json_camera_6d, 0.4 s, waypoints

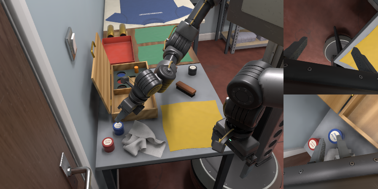R -84 92 910, -52 64 57, 48 -34 81, 29. L 259 188 677, 7 75 66, -46 -56 69, 110. Camera 1553, -6 -75 -66
{"right": {"position": [-0.084, 0.092, 0.910], "rotation": [-0.709, -0.693, 0.129, 0.479, -0.339, 0.810], "gripper": 0.029}, "left": {"position": [0.259, 0.188, 0.677], "rotation": [-0.886, 0.347, -0.307, -0.458, -0.563, 0.688], "gripper": 0.110}}

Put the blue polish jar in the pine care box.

{"right": {"position": [-0.086, 0.097, 0.914], "rotation": [-0.679, -0.724, 0.121, 0.458, -0.290, 0.840], "gripper": 0.069}, "left": {"position": [0.258, 0.188, 0.677], "rotation": [-0.887, 0.346, -0.305, -0.456, -0.563, 0.689], "gripper": 0.110}}
